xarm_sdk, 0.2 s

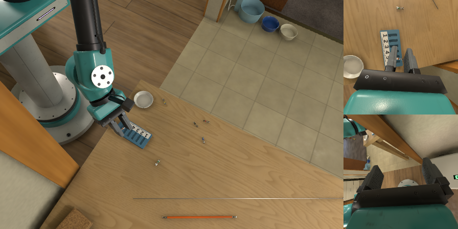R 393 -382 143, 73 40 -56, 18 -90 -41, 94. L 699 -57 49, 66 -11 -75, -14 -99 2, 19. Camera 928 -232 767, -19 38 -91, 79 61 9
right.set_servo_cartesian([392.7, -382.5, 142.9, -144.0, -46.2, -16.4])
right.set_gripper_position(850)
left.set_servo_cartesian([699.4, -56.9, 48.9, 178.7, -41.7, -7.1])
left.set_gripper_position(176)

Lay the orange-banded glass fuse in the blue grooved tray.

right.set_servo_cartesian([392.7, -382.6, 142.9, -144.0, -46.2, -16.4])
left.set_servo_cartesian([694.6, -52.3, 45.5, 179.5, -39.2, 0.3])
left.set_gripper_position(141)
